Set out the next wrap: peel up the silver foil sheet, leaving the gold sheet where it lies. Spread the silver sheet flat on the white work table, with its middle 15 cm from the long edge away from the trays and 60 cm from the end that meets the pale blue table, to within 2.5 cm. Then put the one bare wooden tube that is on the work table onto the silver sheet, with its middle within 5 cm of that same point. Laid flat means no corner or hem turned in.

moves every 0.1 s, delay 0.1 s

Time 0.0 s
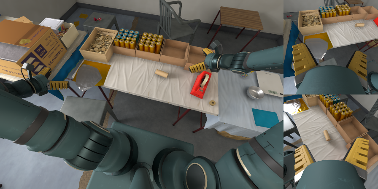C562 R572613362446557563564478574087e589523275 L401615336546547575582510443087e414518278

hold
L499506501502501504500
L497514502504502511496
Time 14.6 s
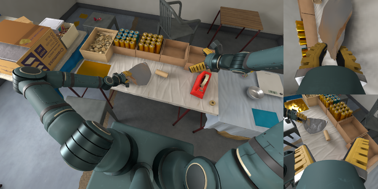C562 R572613362446557563564478574087e589523275 L476673381558550564466586463021e390596317

L491499489
L481498480500500500505
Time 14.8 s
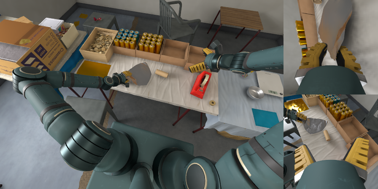C562 R572613362446557563564478574087e589523275 L476673380558550564466586463021e389596316

L474497474
L471495474499500500514
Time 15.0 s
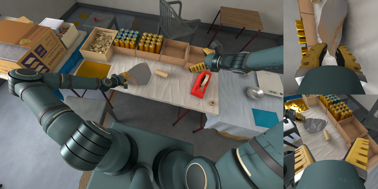C562 R572613362446557563564478574087e589523275 L471673375558550564466586463021e385595310

L468486486497499503500
L464476501494499506508
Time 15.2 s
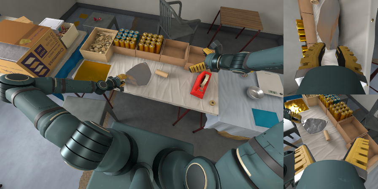C562 R572613362446557563564478574087e589523275 L465672370558551564466586462036e381591304

L464469513491499507500
L463467519490498508506
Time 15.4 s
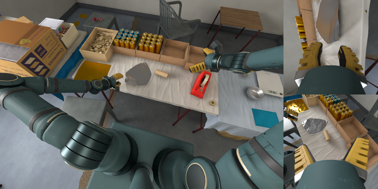C562 R572613362446557563564478574087e589523275 L456664372553559561461581456046e382578303

L468469519491498508500
L472472518493498507500
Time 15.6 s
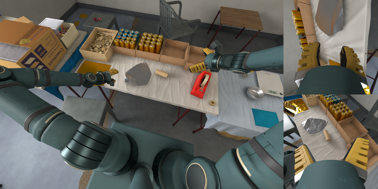C562 R572613362446557563564478574087e589523275 L450659375550564558458577451053e385567303

L483483511495499504500
hold
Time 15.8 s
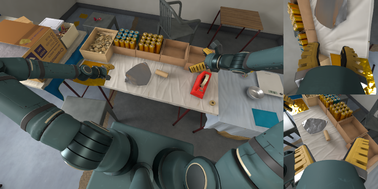C562 R572613362446557563564478574087e589523275 L445654379546569555455572447053e387560303

hold
hold
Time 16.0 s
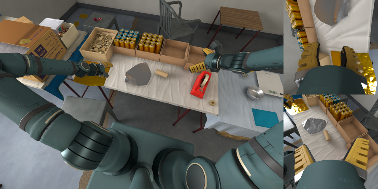C562 R572613362446557563564478574087e589523275 L445654379546570555455572446053e388560303

R491512507498499498500 L500500500
R482525515495497495497
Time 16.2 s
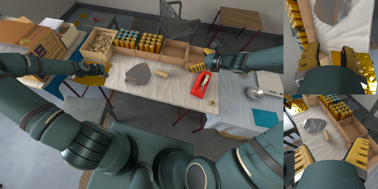C562 R572614362446557562564478574087e589524276 L445654379546570555455572446053e388560303

R474536523493496493500
R473540525492496492496
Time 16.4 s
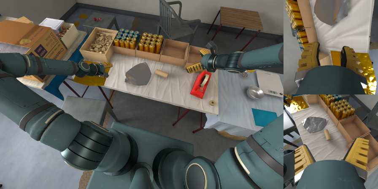C562 R567620366447561559561479577087e587527284 L445654379546570555455572446053e388560303

R472541525491496492500
R472541525492496491500
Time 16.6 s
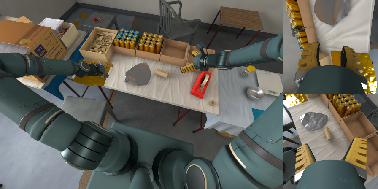C562 R560630372449569552556481580083e583532292 L445654379546570555455572447053e388560303

R471541525492495491500
R471540524492495492496
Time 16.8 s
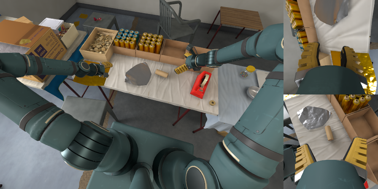C562 R555637376452574547553482583083e576538301 L445654379546570555455572446053e388560303

R471540524492496492500
R472539524492496492500
